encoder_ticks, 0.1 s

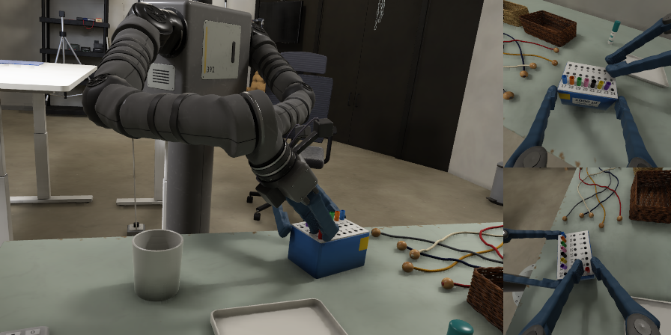R joints 49 51 -35 62 -110 95 -99, 643 -406 91, 29 62 -73, 91 -42 0, 16. L joints 62 -21 -89 59 30 -72 -87, 592 -330 59, 74 -34 -57, -42 -91 0, 119. Camera 887 -1040 372, -51 82 -27, 83 54 8
2609,2632,1650,2753,799,3134,924,16,2750,1806,1032,2725,2388,1233,1054,119

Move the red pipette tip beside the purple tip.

2609,2632,1650,2752,799,3134,924,7,2750,1806,1032,2725,2388,1233,1054,108
